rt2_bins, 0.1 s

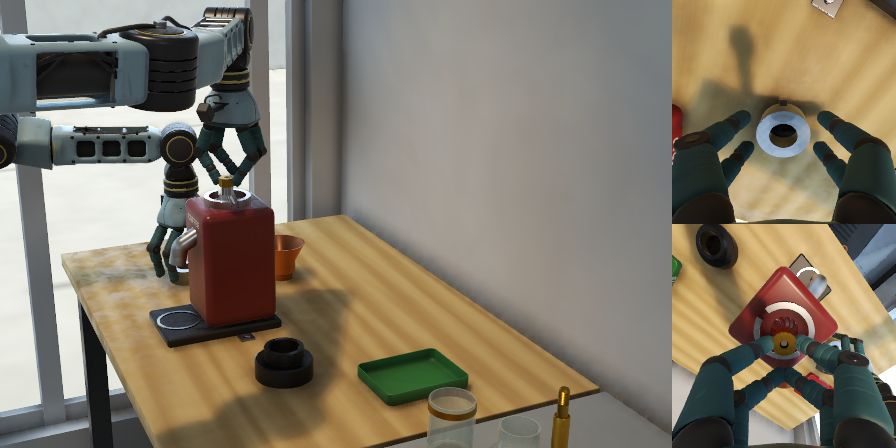R 557 -1 240, 0 0 -100, -59 81 0, 16, tips 18 -16 129, 19 17 130, -19 5 127, -19 -4 127. L 553 184 28, 0 0 -100, -96 -29 0, 66, tips 19 41 131, 19 -41 131, -19 -41 131, -19 41 131. Base. Camera -90 -1253 642, 53 78 -33, 83 -56 1

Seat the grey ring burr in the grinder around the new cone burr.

0 128 128 128 128 128 120 251 128 128 128 128 128 128 128 128 128 128 128 128 128 128 128 128 128 128 104 128 128 128 128 128 128 128 128 128 128 128 128 128 128 128
